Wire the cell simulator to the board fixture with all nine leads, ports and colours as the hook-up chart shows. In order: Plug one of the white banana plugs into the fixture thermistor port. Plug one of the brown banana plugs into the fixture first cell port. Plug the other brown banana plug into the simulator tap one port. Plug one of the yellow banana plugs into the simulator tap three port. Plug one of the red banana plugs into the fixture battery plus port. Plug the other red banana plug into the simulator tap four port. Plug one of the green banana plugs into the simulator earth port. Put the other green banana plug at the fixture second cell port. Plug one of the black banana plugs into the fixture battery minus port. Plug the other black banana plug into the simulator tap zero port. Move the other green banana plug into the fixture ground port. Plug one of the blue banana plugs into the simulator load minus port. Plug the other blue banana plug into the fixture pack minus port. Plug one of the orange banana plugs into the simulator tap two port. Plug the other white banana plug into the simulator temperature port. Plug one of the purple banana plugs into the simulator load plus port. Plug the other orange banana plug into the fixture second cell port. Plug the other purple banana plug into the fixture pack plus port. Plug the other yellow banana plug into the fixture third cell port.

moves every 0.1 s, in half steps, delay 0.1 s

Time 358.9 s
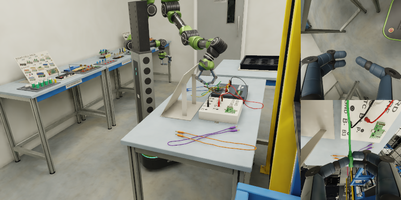C521 R574609577496594465598496481005t500489627i512511630m488510631e565552675 L536641870550584521422554467020t500519630i512482631m488482631e443579830

R499498502
hold
hold
R513502506492500499500
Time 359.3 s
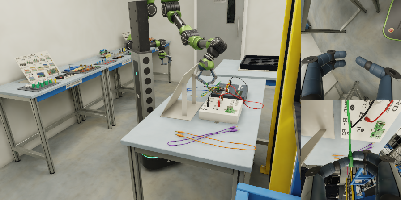C521 R574609577496594465598497480005t500489627i512511630m488510631e565552675 L536641870550584521422554467020t500519630i512482631m488482631e443579830

R528508510482500496500
R554518522465500492500
R573520533445500488500t500508496i500492496m500492496
R578516543432500481500
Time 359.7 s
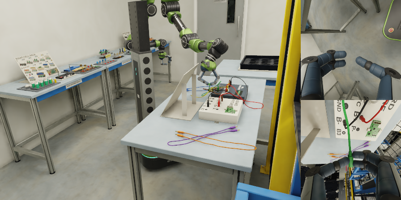C521 R580611578499588453598491481005t500489627i512511630m488510631e566559679 L536641869550584521422554467020t500519630i512482631m488482631e443579830

R574504544427500473500
R561494538428498463500
R553490531431496455500
R549492523438494447500
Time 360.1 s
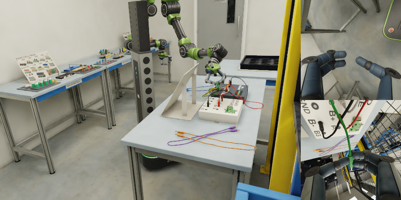C521 R593611584512561421594469490005t500488628i512511631m488510631e564579700 L536641870550584521422554467020t500519630i512482631m488482631e443579830

R550496519446492442500
R553502518455490432500
R552506520466488427500m500493496
R548510521475486424500
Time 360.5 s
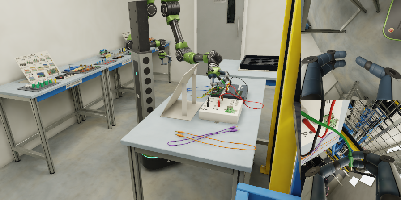C521 R603610587531526408577437508005t500488628i512511631m488510631e559588714 L536641870550584521422554467020t500519630i512482631m488482631e442579831

R545510524482486422500
R538510524491488421500
R532508524496488418500
R523506520502490418500
